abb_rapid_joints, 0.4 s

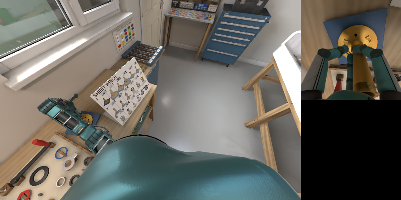R joints -40 41 78 -13 -79 -162, 538 347 86, 3 1 -100, -94 -33 -3, 13, tips 0 -15 153, 13 7 152, -12 7 152. Torso joints 622. Base. Camera 104 -21 704, 53 -19 -83, -33 -94 0
MoveAbsJ [-39.9,41.0,78.0,-13.5,-79.2,-161.9], vmax, fine, tool0;
g_MoveTo 12.7;
Set_thumb [0.0,-15.4,152.8];
Set_index [12.8,7.4,152.4];
Set_middle [-11.9,6.9,152.1];
Set_torso [621.6];
Set_base [0.0,0.0,0.0];

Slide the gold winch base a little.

MoveAbsJ [-39.3,43.5,72.2,-12.6,-77.3,-162.3], vmax, fine, tool0;
g_MoveTo 18.2;
Set_thumb [0.0,-15.1,152.4];
Set_index [13.8,8.4,153.2];
Set_middle [-17.9,10.9,154.0];
